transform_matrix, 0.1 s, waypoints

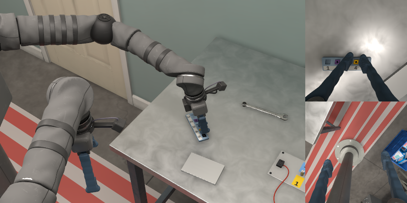R 400 -115 250, 0 0 -100, 18 -98 0, 124. L 705 204 25, 18 4 -98, 20 -98 0, 16. Camera 638 -670 1047, -8 70 -71, 100 5 -7
right matrix: 0.984 0.181 0.000 0.400 0.181 -0.984 0.000 -0.115 0.000 0.000 -1.000 0.250; gripper: 0.124
left matrix: 0.962 0.199 0.185 0.705 0.196 -0.980 0.036 0.204 0.188 0.002 -0.982 0.025; gripper: 0.016

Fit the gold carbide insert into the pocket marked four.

right matrix: 0.983 0.181 0.000 0.400 0.181 -0.983 0.000 -0.115 0.000 0.000 -1.000 0.250
left matrix: 0.961 0.199 0.193 0.705 0.196 -0.980 0.037 0.204 0.197 0.003 -0.980 0.037
